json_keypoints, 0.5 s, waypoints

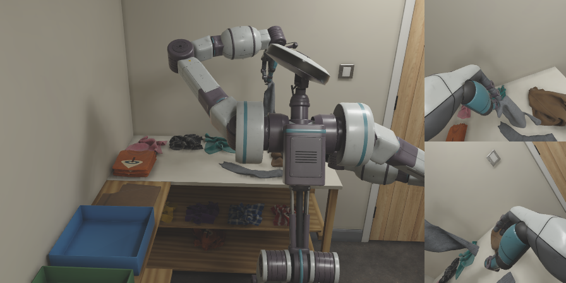R 574 -108 969, 50 83 -26, 86 -52 2, 75, tips 21 10 154, 30 106 155, 6 106 155. L 661 75 1300, 0 0 -100, -96 -27 0, 0, tips 19 -52 152, 33 -65 155, 6 -60 153. Base. Camera -1295 240 1815, 91 6 -41, 6 -100 0
{"right": {"points": [513.2, -207.4, 1000.0, 532.8, -83.9, 968.2, 614.3, -132.8, 970.3], "thumb": [21.5, 10.1, 153.7], "index": [29.8, 105.6, 154.7], "middle": [5.6, 105.6, 154.8]}, "left": {"points": [660.9, 74.9, 1419.7, 651.7, 72.5, 1299.7, 670.9, 77.8, 1299.7], "thumb": [19.2, -52.0, 152.0], "index": [33.1, -64.6, 155.4], "middle": [5.9, -59.5, 152.7]}, "base": [0.0, 0.0, 0.000]}

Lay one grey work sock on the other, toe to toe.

{"right": {"points": [480.4, -124.7, 960.9, 544.7, -12.7, 960.9, 603.9, -87.2, 961.5], "thumb": [21.5, 10.8, 153.7], "index": [29.8, 105.3, 154.7], "middle": [5.7, 105.0, 154.7]}, "left": {"points": [660.7, 75.1, 1419.8, 651.5, 72.7, 1299.8, 670.8, 78.0, 1299.8], "thumb": [25.2, -80.9, 138.4], "index": [28.0, -41.6, 144.6], "middle": [6.7, -52.3, 148.9]}}
